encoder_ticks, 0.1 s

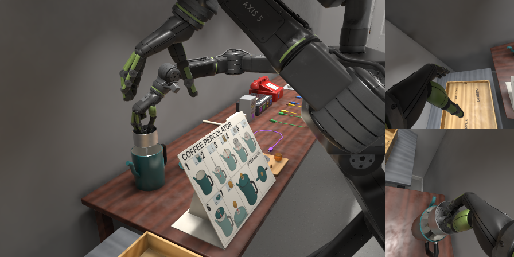R joints 86 36 -86 75 77 -52 13, 643 -160 1008, 3 0 -100, 88 48 3, 7, tips 15 36 124, 24 56 126, 6 60 125, -10 43 56, -22 42 51. L joints 114 58 -72 95 84 -97 36, 490 309 1284, 0 0 -100, -100 0 0, 96, tips 15 12 123, 21 -106 124, 4 -106 125, -13 -107 122, -28 -104 102. Torso joints 463. Base. Camera 391 873 1441, 7 -92 -38, -100 -6 -3
3023,2462,1066,2903,2928,1455,2196,7,15,36,124,24,56,126,6,60,125,-10,43,56,-22,42,51,3350,2706,1225,3130,3004,939,2457,96,15,12,123,21,-106,124,4,-106,125,-13,-107,122,-28,-104,102,463,0,0,2048

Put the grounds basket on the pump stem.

3014,2462,1065,2902,2923,1465,2197,0,16,46,121,23,50,124,6,55,123,-10,44,56,-21,41,51,3350,2706,1225,3130,3004,939,2457,96,15,12,123,21,-106,124,4,-106,125,-13,-107,122,-28,-104,102,463,0,0,2048
